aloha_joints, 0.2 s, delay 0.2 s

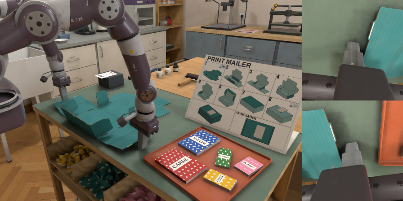R joints 21 60 8 94 21 20 -41, 447 -307 20, 1 13 -99, -1 -99 -13, 0. L joints 19 55 21 85 18 23 -37, 454 296 20, 0 -13 -99, -2 -99 13, 0. Torso joints 765. Base. Camera -44 -846 524, 64 65 -41, 70 -71 -2
[0.334, 0.955, 0.365, 1.481, 0.322, 0.401, -0.651, 0.00, 0.366, 1.054, 0.147, 1.647, 0.369, 0.354, -0.709, 0.00, 0.765, 0.000, 0.000, 0.000]

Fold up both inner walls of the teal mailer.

[0.328, 0.951, 0.369, 1.485, 0.336, 0.397, -0.659, 0.00, 0.354, 1.053, 0.148, 1.647, 0.372, 0.353, -0.700, 0.00, 0.765, 0.000, 0.000, 0.000]
